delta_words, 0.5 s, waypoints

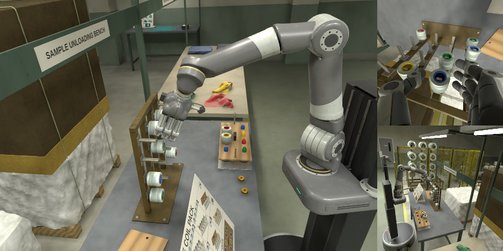R -112 513 895, -40 87 30, -13 27 -95, 67, tips 0 -46 176, 30 44 178, 0 44 178, -30 44 178. Base. Camera 902, -3 50 87, 100 5 0

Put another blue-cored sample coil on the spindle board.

R left 26 down 6 away 6 tipaway 1 ccw 3 tipleft 11 open 1t500499500i500501500m500500500r500501500 B500500500
